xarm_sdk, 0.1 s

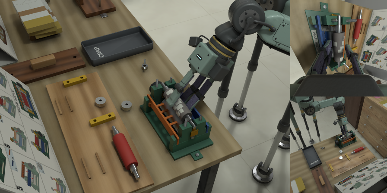R 693 3 870, 53 -22 -82, 75 -32 57, 39. Camera 1224 328 1514, -54 -44 -72, -65 76 2
arm.set_servo_cartesian([693.2, 2.9, 869.8, 145.0, -0.2, 67.0])
arm.set_gripper_position(277)

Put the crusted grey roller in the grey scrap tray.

arm.set_servo_cartesian([693.1, 2.8, 869.8, 144.9, -0.2, 67.0])
arm.set_gripper_position(147)
